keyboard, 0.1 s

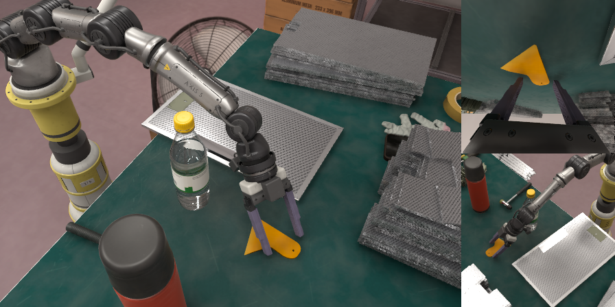R 97 665 365, 31 80 -51, 85 0 52, 64. Camera 1515, 0 75 66, 100 1 0

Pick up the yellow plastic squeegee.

> f2 x2
